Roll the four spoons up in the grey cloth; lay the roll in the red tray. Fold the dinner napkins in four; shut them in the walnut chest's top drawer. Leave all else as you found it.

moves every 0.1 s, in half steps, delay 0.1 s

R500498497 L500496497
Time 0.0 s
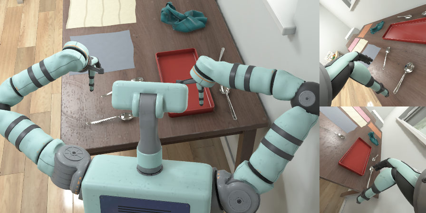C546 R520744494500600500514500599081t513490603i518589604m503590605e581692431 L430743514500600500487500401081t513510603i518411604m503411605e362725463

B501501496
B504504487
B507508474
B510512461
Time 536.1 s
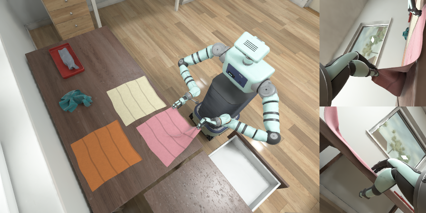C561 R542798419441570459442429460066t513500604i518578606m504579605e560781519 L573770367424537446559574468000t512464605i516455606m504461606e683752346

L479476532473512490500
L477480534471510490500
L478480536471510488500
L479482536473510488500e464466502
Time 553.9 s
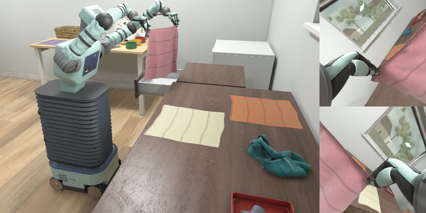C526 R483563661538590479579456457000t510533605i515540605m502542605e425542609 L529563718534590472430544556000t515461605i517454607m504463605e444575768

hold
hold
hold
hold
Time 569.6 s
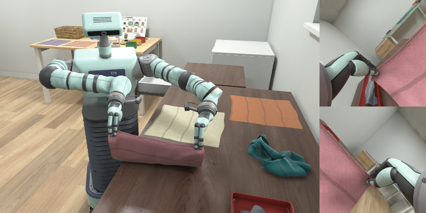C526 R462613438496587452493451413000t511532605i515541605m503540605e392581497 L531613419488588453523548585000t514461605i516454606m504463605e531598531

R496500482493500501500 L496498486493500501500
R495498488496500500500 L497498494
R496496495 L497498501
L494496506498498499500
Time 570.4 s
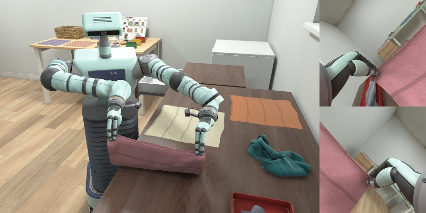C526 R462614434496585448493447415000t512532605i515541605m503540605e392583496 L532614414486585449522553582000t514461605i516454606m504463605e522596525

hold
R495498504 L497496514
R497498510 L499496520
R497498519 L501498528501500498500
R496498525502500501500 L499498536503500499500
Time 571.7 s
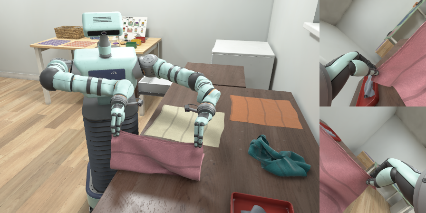C526 R463619448496586448493448415000t511532605i515541605m503540605e392583496 L533619432487586450522552583000t514461605i516454606m504463605e546603544

R501522532496500500500 L503522538497500501500
R503522533 L503522538496500503500
R503522533497500501500 L504522536496500503500
R501520532496502500500 L504522536497502501500
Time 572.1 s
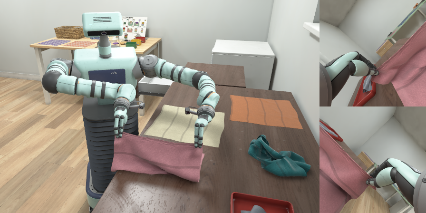C526 R464624455496584446493446416000t511532605i515541605m503540605e393586496 L535624439486584447521554581000t514461605i516454606m504463605e551605553

R501522532496500500500e516510504 L501522537496502500500
R501522532496500500500 L501522537496500500500
R501522532496500500500 L501522537497500501500
R503524533496500500500 L501524537496500503500
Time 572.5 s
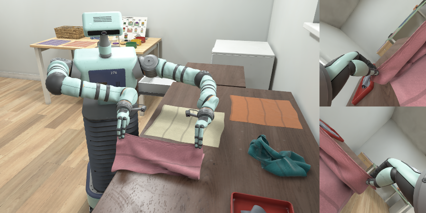C526 R465630461496582443493443418000t512532605i515540605m503540605e396588497 L536630446486582445521557579000t514461605i516454606m504463605e555607560

R504522531496500500500 L502524535495500502500
R502522530495500502500 L502524535495500502500
R502524530495500502500 L502524535495500502500
R501526532496500500500 L500524534495502502500
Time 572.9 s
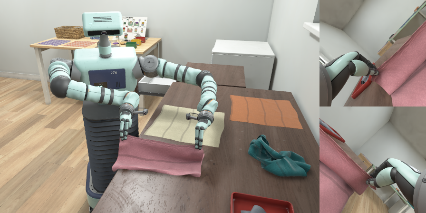C526 R466635467495580440494439421000t512532605i515540605m503540605e400592498 L537636453485580442520560577000t514461605i516454606m504463605e558609568

R501526532496500500500e510554503 L500524534
R504526531495500502500e497600505 L500524534495500502500
R502526530493500501500e493616512 L501526532495500502500
R500524530494500499500e497600519 L499524531495500502500
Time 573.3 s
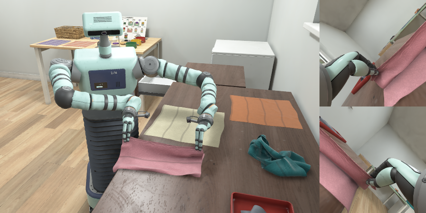C526 R468642474495577437494437423000t512531605i515540605m503540605e401604499 L539642459484577438520564575000t514461605i516454606m504463605e560613574

R499522527494500499500e500576521 L500522530495500502500
R498518524e503556520 L499518527
R499512520496500500500i502490496e503536515 L499512520497500501500
R498508512e503522511 L498506512
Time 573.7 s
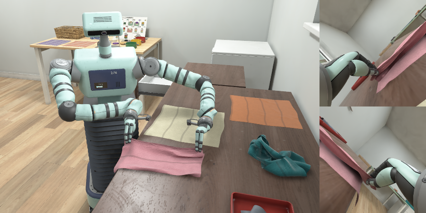C526 R469647479495575434494434425000t512531605i515540605m503540605e401623503 L540647465484575436519566573000t514461605i516454606m504463605e559620581

L496500507
R496498503
hold
hold
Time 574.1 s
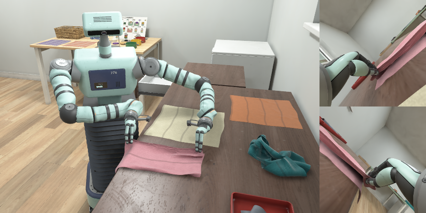C526 R469648480495574433494433426000t514532605i521539605m503539605e401626505 L540648465484575436519566572000t514461605i516454606m504463605e559623582

hold
R497496505 L497496510
R496498507 L499498515
R497498505 L496498512
L494496506
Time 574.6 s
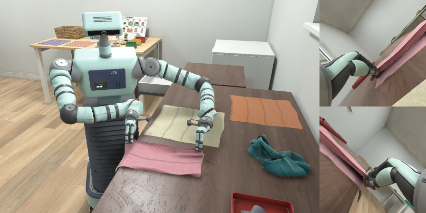C526 R469648480495574433494433426000t514532605i521539605m503539605e401627505 L540648467484575436519566572000t514461605i516454606m504463605e559623584

hold
hold
L494494503500502500500
Rt500511496i497498499m500502499 Lt500492497i501508497m500498499
Rt499498499i498509501m500513501 Lt499507500i501494500m499488500
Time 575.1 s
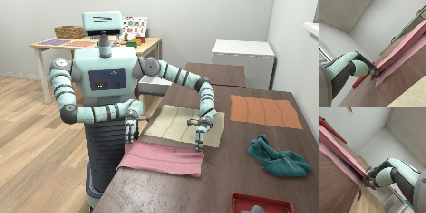C526 R469648480495574433494433426000t514532605i521539605m503539605e401628505 L540648467483575436519566572000t514461605i516454606m504463605e559623584

Rt499489499i499517501m500518500 L496496503t499515500i501488499m500483501
Rt500487499i498518500m501516500 Lt498520499i500485499m500480501
Rt500489500m501510500 Li500490499
Rt500495500 Lt499508500i500496500m500494500
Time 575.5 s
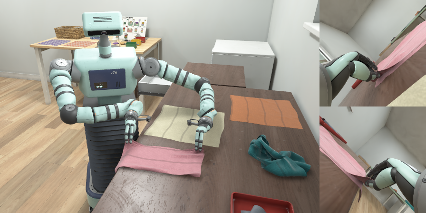C526 R469648480495574433494433426016t513525604i519553606m503554605e401628505 L540648467483575436519566572014t513472605i518445606m503447606e559624584

Ri500501499 Lt500502500
Ri500499500 Li500501500
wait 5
Ri500501500
R497496505e500508504 L497494505
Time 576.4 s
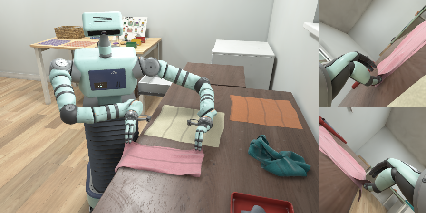C526 R469648480495574433494433426026t513520604i517558605m504559605e401627505 L540648467483575436519566572026t513480604i518441605m503441606e559624584

R497494510502500501500e501516507 L498494508
R498492517502498501500e502520510 L500492513
R500492521503498499500e501524514 L501490519
R501490523505498498500e502528517 L504490522503500499500
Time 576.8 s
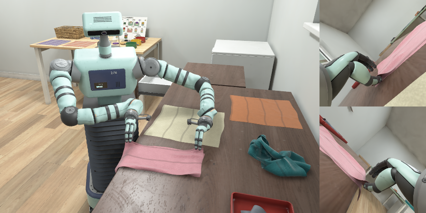C526 R469648482495575434494434425027t513520604i517559605m504559605e401632507 L540648469483575436519566572026t513480604i518441605m503441606e559623586

R498490524507496499500e501528519 L503490524
R495488522506496501500e499524515 L499488522503500499500
R490482519504496500500e496520512 L495482522504498497500
R481474515507494499500e487516507 L485478519505498498500
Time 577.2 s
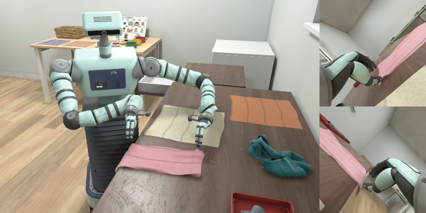C526 R469646487496578438496438422027t513520604i517559605m504559605e401639512 L541646473483576437519565573026t513480604i518441605m503441606e561619590

R474468511509492500500e479512500 L474468518505498498500
R468464505509490500500e476512498 L472462519505494498500
R464460504510488498500e476514498 L475460521505492498500
R464462504512490499500e481512501 L478464520507492499500
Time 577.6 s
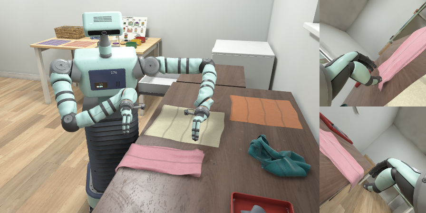C526 R464640489500582443501443418027t513520604i517559605m504559605e397643513 L537640477486578439518562576026t513480604i518441605m503441606e563594588

R469466504509492500500e488512505 L479470518507494499500
R478472502506494501500e493508505 L484476514504496500500
R486482501504496502500e496506503 L488484510503498499500
R492490502 L491490504
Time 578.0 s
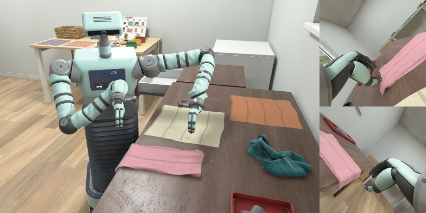C526 R458633489504586450507450414027t513520604i517559605m504559605e394646515 L534634481490581442514559579026t513480604i518441605m503441606e562583589

hold
R497496501
hold
hold
hold
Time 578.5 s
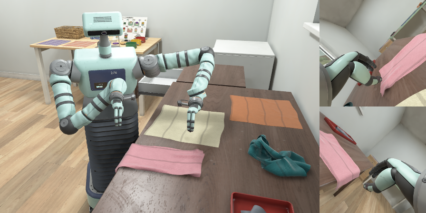C526 R457632489504586450508450414027t513520604i517559605m504559605e394647515 L533633481490581442514559580026t513480604i518441605m503441606e561583590

hold
L497496501
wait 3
B500496504
B500490510
B500483517
B501476524
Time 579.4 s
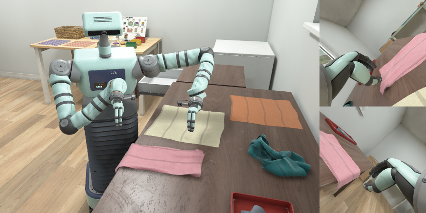C526 R458632490505586450509450414027t513520604i517559605m504559605e393647514 L533634483491581442513559580026t513480604i518441605m503441606e560583591

B501469531
B501463537
B502457543
B503451548
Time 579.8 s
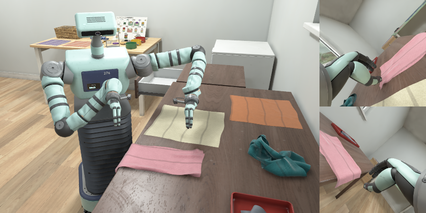C526 R455632490509586451517450415027t513520604i517559605m504559605e389647509 L531633490496581442506559581026t513480604i518441605m503441606e548583600

B503446553
B503443557
B504439561
B504435565
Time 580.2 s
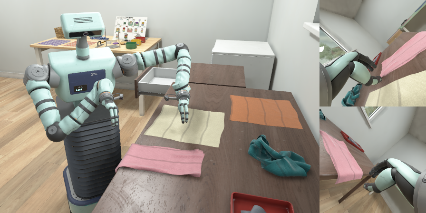C526 R452632490517586453530450419027t513520604i517559605m504559605e384647498 L527633502506581442493559581026t513480604i518441605m503441606e526583614

B504433568
B505431570
B505430570
B505429570
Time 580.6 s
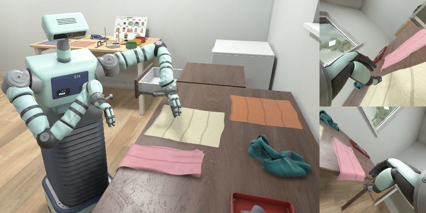C526 R448632489527586457546450427027t513520604i517559605m504559605e380647483 L519633517518581444476559577026t513480604i518441605m503441606e495583626

B505429570
B505431570
B505433568
B504435565
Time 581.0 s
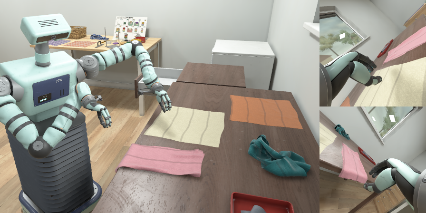C526 R444632487535586464561450439027t513520604i517559605m504559605e379647466 L507633529529581449460559570026t513480604i518441605m503441606e460583631

B504437562
B503441558
B503446554
B503451549
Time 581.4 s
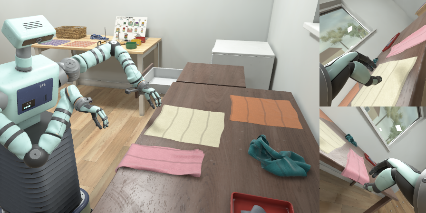C526 R441632485541586472572450452027t513520604i517559605m504559605e381647452 L494633538539581456447559561026t513480604i518441605m503441606e429583629

B502456544
B501462538
B501468532
B501475525
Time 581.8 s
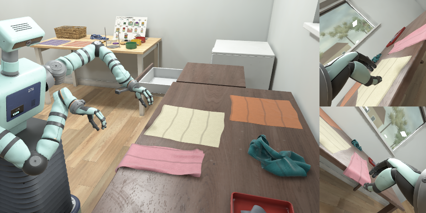C526 R439632483545587478578450462027t513520604i517559605m504559605e384647442 L484633543544581462439559553026t513480604i518441605m503441606e407583624

B501482518
B501489511
B500496505
hold
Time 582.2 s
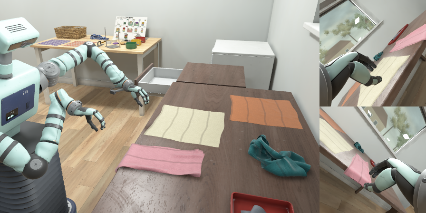C526 R438632482546587481580450467027t513520604i517559605m504559605e386647438 L480633545546581464436559550026t513480604i518441605m503441606e398583621

hold
hold
hold
hold
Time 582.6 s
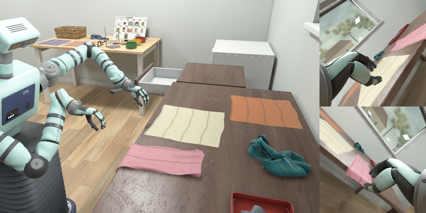C526 R438632483546586480580450467027t513520604i517559605m504559605e386647438 L480633546547581464436559549026t513480604i518441605m503441606e397583621

hold
hold
hold
L496496495500502500500
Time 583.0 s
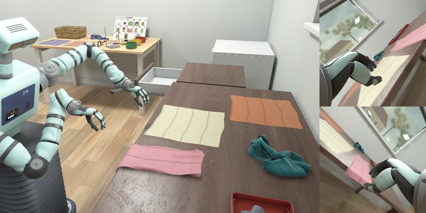C526 R438632482546586480580450467027t513520604i517559605m504559605e386647438 L480633545546581464436559549026t513480604i518441605m503441606e397583621

L490496488500506500500
L484496480497510501500
L474496472496514503500
L466498466498520504500
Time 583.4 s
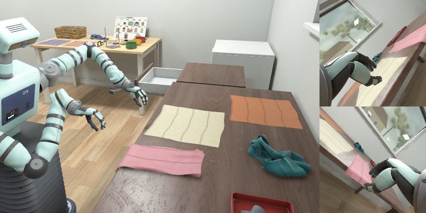C526 R438632482546586481580450467027t513520604i517559605m504559605e386647438 L478633543545581462438559552026t513480604i518441605m503441606e398583621

L459502462500524504500e509510496
L454508464502526508500e506508497
L450514466506524510500e505510498
L448520470512522511500e510510498
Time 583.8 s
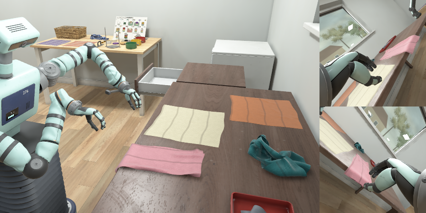C526 R438632482546586480580450467027t513520604i517559605m504559605e386647438 L470635536534582455445556562026t513480604i518441605m503441606e398584621

Re502496496 L453524477517518511500e508514498
Re502496496 L461528488519510510500e507518499
L472528497524500506500e507522499
L487522507522490501500
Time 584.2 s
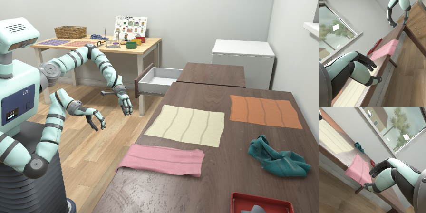C526 R438632482546587480580450467027t513520604i517559605m504559605e386647438 L460641532521590461450544575026t513480604i518441605m503441606e398586621

L499516515517482498500
L506508519509476496500e500508500
L510498519502472492500e496502503
L514488516495472488500e497502501
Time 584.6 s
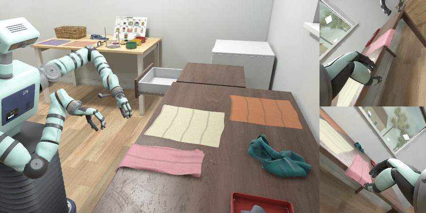C526 R438632482546586480580450467027t513520604i517559605m504559605e386647438 L460646535525594476441535573026t513480604i518441605m503441606e398588622

Re504500497 L514480512490476485500e496502503
L512472504486480484500e496502503
L510470498482484483500e495506504
L506464497480488482500e496502503
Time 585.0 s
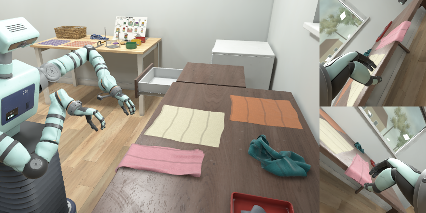C526 R438632482546587480580450467027t513520604i517559605m504559605e386647438 L463642538539589476433546559026t513480604i518441605m503441606e396587623

L501466494481492485500e500500500
Re501494494 L498468492483496489500
L495478493487498491500
L497484494489500494500
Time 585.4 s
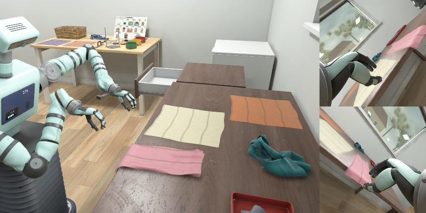C526 R438632482546586480580450467027t513520604i517559605m504559605e386646438 L465635537550580466436560547026t513480604i518441605m503441606e395587623

L497490496495500497500
L498494499
hold
hold
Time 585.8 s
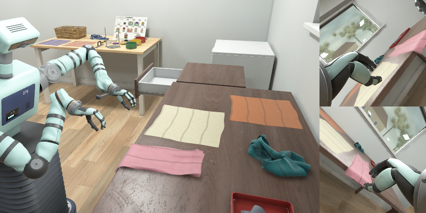C526 R438632482546586480580450467027t513520604i517559605m504559605e386647438 L465633536552577463437564544026t513480604i518441605m503441606e395587623

hold
R498500492500498496500t500495500i500505500m500506500 L494502490499500497500t500505500i500495500m500495500
R498506483500496491500t500489500i500511500m500511500 L492506477496498495500t500511500i500490500m500490500
R499512472500492487500t500487500i500513500m500513500 L487514461490496493500t500514500i500487500m500487500
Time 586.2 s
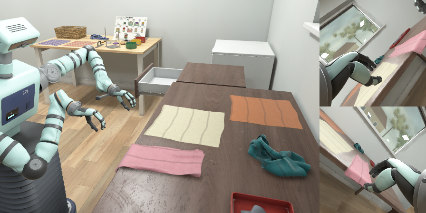C526 R438633481548585481579448468031t513518604i517561606m504561605e386647436 L464634535554576463438565543030t513482604i518439605m503439606e395588623

R499516463500488479500 L483520448488494489500t500510500
R500520457499486477500e506428383 L479524441488494489500e538596475
R500522453500484475500 L478524436486492488500e537602465
R500524453502484476500 L478524436485492485500
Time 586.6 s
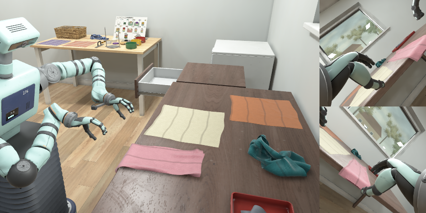C526 R439637473563576485572435476053t513507604i518572606m504572605e387636416 L461639523561568459441573534053t513493605i518428605m503428606e402605620

R502524454501484478500 L479526437487494486500
R506526458499486477500 L484526437487494486500
R508526464499488477500 L488526437489496487500e511592440
R512528468500492479500 L494526440489498487500e511574440
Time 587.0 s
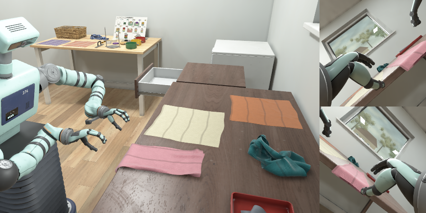C526 R441643464578563493561423484054t513506604i518573606m504572605e383624399 L458645509570557456448582523053t513494605i518428605m503428606e406629609

R518530471500494479500 L497526442490498488500e508564438
R520532475500492479500 L497526442491498486500e504556437
R520532475500492479500 L499524443491498486500e503550436
R519530474498494478500e485520494 L501524444491498486500e502544437
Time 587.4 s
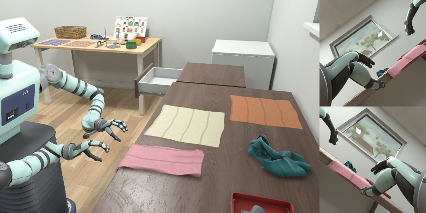C526 R446650458587549498549414487054t513506604i518573605m504572605e380622394 L458651496576546453456588516053t513494605i518428605m503428606e408644596

R520530475497494480500e480532496 L501524446493498487500
R523524478498494483500e484530500 L508520455494500490500
R527518483500496484500e490528506 L516514466494500490500
R529510488498498487500e494526511 L523508478495500488500
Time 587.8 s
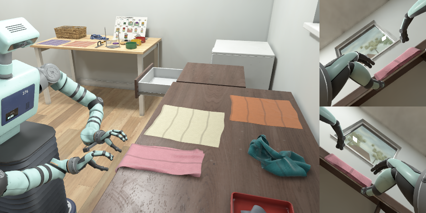C526 R451656453593536501536407491054t513506604i518573605m504572605e376627393 L460656485580536452464593510053t513494605i518428605m503428606e408652583

R530504491498500490500e497522510 L529504488496500491500
R530502491499500493500e499518511 L529502493498500495500
R526500494 L526500494
R522496493 L523498494
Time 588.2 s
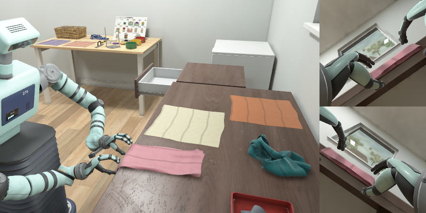C526 R458658450595530502530405492054t513506604i518573605m504572605e375632395 L466658482582530451470595508053t513494605i518428605m503428606e410653577

R519496494 L521496495
R515496497 L515494497
R508496498 L508496498
R503496499 L503498499
